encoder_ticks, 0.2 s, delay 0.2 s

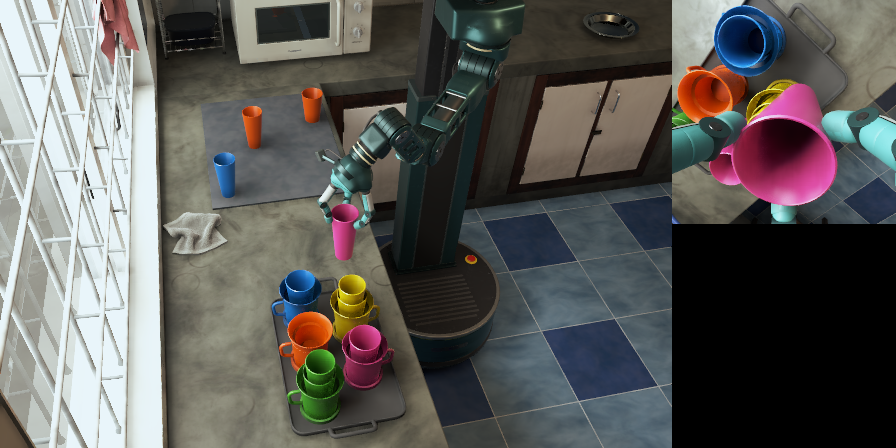R joints 43 76 63 -25 -95 -157, 499 -471 337, 5 -15 -99, -19 97 -16, 57, tips 0 -36 152, 32 18 152, -32 19 152. Torso joints 598. Base. Camera 1580 -727 1375, -70 15 -69, 20 98 1
2538,2908,2770,1759,971,267,57,0,-36,152,32,18,152,-32,19,152,598,0,0,2048

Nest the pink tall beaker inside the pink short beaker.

2539,2907,2774,1760,969,265,42,0,-29,150,22,12,149,-22,11,149,598,112,0,2051
